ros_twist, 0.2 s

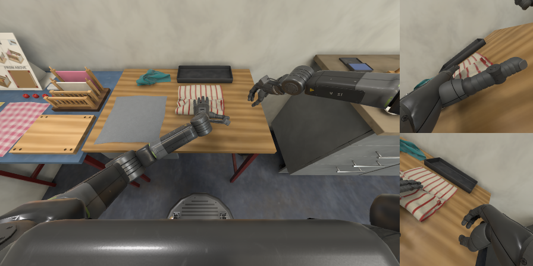R 569 -259 893, -2 20 -98, 100 9 0, 22, tips 15 28 124, 24 65 125, 7 65 126, -10 40 66, -21 39 59. L 558 -30 796, 34 -4 -94, -94 0 -34, 96, tips 123 -8 36, 26 -144 96, 5 -152 103, -17 -143 100, -40 -123 85. Base. Head 0 54. Camera 89 -2 1357, 54 0 -84, 0 -100 0

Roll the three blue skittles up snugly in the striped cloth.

right_twist: {linear: {x: 0.000, y: 0.000, z: 0.000}, angular: {x: 0.00, y: 0.00, z: 0.00}}
right_gripper: {position: 0.022}
right_thumb: {thumb_x: 0.000, thumb_y: 0.000, thumb_z: 0.000}
right_index: {index_x: 0.000, index_y: 0.000, index_z: 0.000}
right_middle: {middle_x: 0.000, middle_y: 0.000, middle_z: 0.000}
right_ring: {ring_x: 0.000, ring_y: 0.000, ring_z: 0.000}
right_little: {little_x: 0.000, little_y: 0.000, little_z: 0.000}
left_twist: {linear: {x: 0.007, y: 0.002, z: -0.049}, angular: {x: 0.00, y: 0.00, z: 0.00}}
left_gripper: {position: 0.096}
left_thumb: {thumb_x: 0.000, thumb_y: 0.000, thumb_z: 0.000}
left_index: {index_x: 0.000, index_y: 0.000, index_z: 0.000}
left_middle: {middle_x: 0.000, middle_y: 0.000, middle_z: 0.000}
left_ring: {ring_x: 0.000, ring_y: 0.000, ring_z: 0.000}
left_little: {little_x: 0.000, little_y: 0.000, little_z: 0.000}
cmd_vel: {linear: {x: 0.000, y: 0.000}, angular: {z: 0.00}}
head: {pan: 0.00, tilt: 0.00}
